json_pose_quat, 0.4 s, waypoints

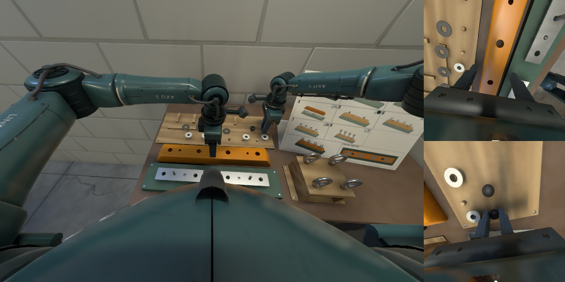R 540 -234 875, -1 0 -100, 100 -6 -1, 21. L 401 -5 935, 0 0 -100, -100 5 0, 72. Base. Head 0 52. Camera 104 0 1333, 62 0 -79, 0 -100 0
{"right": {"position": [0.540, -0.234, 0.875], "rotation": [0.001, -0.730, -0.684, 0.002], "gripper": 0.021}, "left": {"position": [0.401, -0.005, 0.935], "rotation": [0.001, 0.688, -0.726, 0.000], "gripper": 0.072}, "base": [0.000, 0.000, 0.000], "head": [0.001, 0.907]}

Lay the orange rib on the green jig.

{"right": {"rotation": [0.002, -0.730, -0.684, 0.002], "gripper": 0.012}, "left": {"position": [0.401, -0.005, 0.874]}, "head": [0.003, 0.907]}
